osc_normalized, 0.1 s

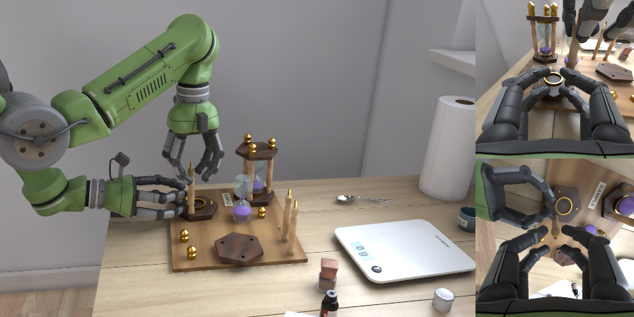R 467 45 126, 0 0 -100, 95 32 0, 20, tips 18 -18 147, 18 18 147, -18 17 147, -18 -17 147. L 437 85 49, 98 11 -17, 11 -99 1, 13, tips 18 15 146, 18 -15 146, -18 -15 147, -18 15 147. Base. Camera 414 -733 506, 16 90 -41, 99 -16 4

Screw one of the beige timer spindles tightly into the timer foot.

[0.018, 0.008, 0.000, 0.000, -0.001, 0.267, 0.69, 0.000, 0.000, 0.000, 0.000, 0.000, 0.000, 0.000, 0.000, 0.000, 0.000, -0.007, 0.002, 0.000, 0.000, 0.000, 0.000, 0.000, 0.000, 0.78, 0.000, 0.000, 0.000, 0.000, 0.000, 0.000, 0.000, 0.000, 0.000, 0.000, 0.000, 0.000, 0.000, 0.000, 0.000]
